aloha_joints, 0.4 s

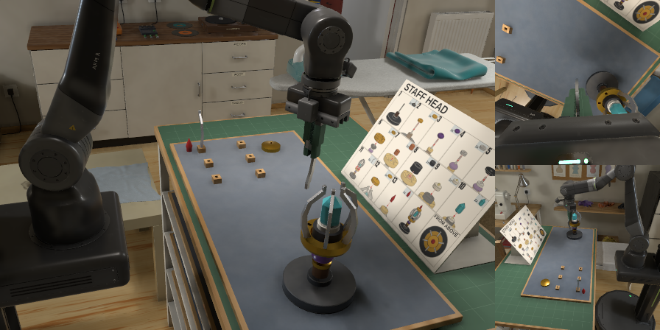R joints 12 28 77 0 75 -46, 532 -167 1104, 0 0 -100, 55 -83 0, 5. Torso joints 490. Base. Camera 146 -908 1539, 28 82 -50, 95 -30 4
[0.211, 0.497, 1.341, 0.003, 1.302, -0.800, 0.05, 0.490, 0.000, 0.000, 0.000]

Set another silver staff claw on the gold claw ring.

[0.374, 0.567, 1.216, -0.001, 1.354, -1.386, 0.00, 0.490, 0.000, 0.000, 0.000]
